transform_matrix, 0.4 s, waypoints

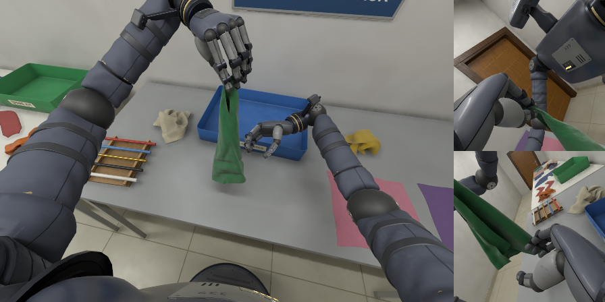R 479 -19 203, -89 33 -30, 35 94 0, 40, tips 15 19 124, 21 74 125, 4 74 125, -13 75 122, -28 77 109. L 425 61 452, -38 -48 -79, 68 43 -59, 0, tips 13 -41 125, 21 -51 126, 4 -48 126, -13 -47 122, -27 -49 110. Base. Head 10 52. Camera 124 13 642, 60 11 -79, 17 -98 0
right matrix: -0.286 0.350 -0.892 0.479 0.104 0.937 0.334 -0.019 0.952 0.003 -0.305 0.203; gripper: 0.040; thumb: 0.015 0.019 0.124; index: 0.021 0.074 0.125; middle: 0.004 0.074 0.125; ring: -0.013 0.075 0.122; little: -0.028 0.077 0.109
left matrix: -0.624 0.685 -0.376 0.425 0.763 0.433 -0.479 0.061 -0.165 -0.586 -0.793 0.452; gripper: 0.000; thumb: 0.013 -0.041 0.125; index: 0.021 -0.051 0.126; middle: 0.004 -0.048 0.126; ring: -0.013 -0.047 0.122; little: -0.027 -0.049 0.110
base: 0.000 0.000 0.000
head: 0.175 0.909

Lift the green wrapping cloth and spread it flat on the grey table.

right ring: -0.013 0.076 0.122; little: -0.028 0.078 0.109
left matrix: -0.624 0.685 -0.376 0.425 0.764 0.433 -0.479 0.061 -0.165 -0.586 -0.793 0.452; thumb: 0.017 -0.061 0.117; index: 0.019 -0.038 0.121; middle: 0.005 -0.044 0.123; little: -0.027 -0.049 0.109
head: 0.177 0.909
